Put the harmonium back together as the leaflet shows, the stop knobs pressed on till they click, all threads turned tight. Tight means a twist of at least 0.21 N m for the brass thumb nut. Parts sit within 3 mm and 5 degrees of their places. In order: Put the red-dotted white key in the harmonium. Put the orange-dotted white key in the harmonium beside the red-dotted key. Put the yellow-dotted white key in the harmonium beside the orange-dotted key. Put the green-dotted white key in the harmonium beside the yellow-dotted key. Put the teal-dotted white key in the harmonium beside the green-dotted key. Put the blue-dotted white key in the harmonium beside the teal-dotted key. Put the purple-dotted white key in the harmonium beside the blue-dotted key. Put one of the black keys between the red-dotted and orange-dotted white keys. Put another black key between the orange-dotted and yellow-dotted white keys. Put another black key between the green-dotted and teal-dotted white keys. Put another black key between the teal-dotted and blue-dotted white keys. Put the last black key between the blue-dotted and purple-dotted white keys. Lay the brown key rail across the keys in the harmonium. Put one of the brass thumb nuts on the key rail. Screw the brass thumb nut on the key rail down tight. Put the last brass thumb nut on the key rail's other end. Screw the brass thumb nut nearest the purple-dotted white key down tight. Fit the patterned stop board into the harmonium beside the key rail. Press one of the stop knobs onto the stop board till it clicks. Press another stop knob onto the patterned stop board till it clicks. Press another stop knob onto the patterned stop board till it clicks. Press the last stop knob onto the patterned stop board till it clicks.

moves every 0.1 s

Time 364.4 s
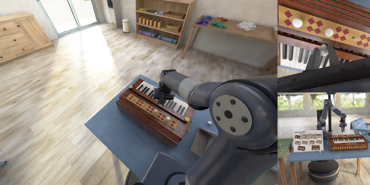C551 R536637336500600500400500506022e547529266

R472500512500494501500
R476500510501494500500
R477500510501495500500
R477499509500495500500
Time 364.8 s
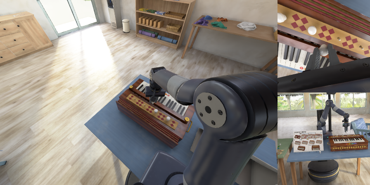C551 R525637341500600500400500498022e542532270

R477500509500494501500
R478501509500494501500
R479505508500495500500
R482509507500495500500
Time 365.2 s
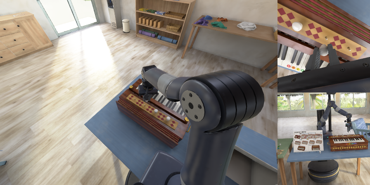C551 R515639344500600500401500489022e538535275

R490514504
R497515501
R500510499
R500503499501499500500
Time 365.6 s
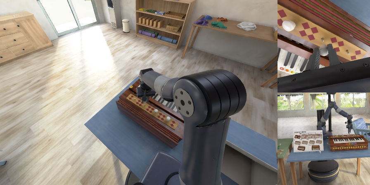C551 R513644345500600500401500487022e536538278

hold
R501499499500500500500
hold
hold
hold
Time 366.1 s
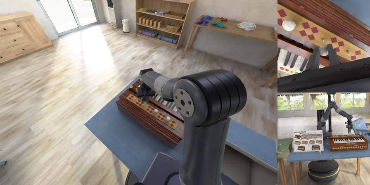C551 R513644345500600500401500487022e536538278

hold
hold
R501500499
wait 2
R501499500
hold
R501500498
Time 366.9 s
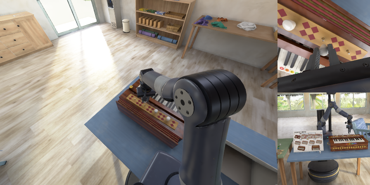C551 R513644345500600500401500487022e536538278

R501501496
R500502494
R500502494
R500502495
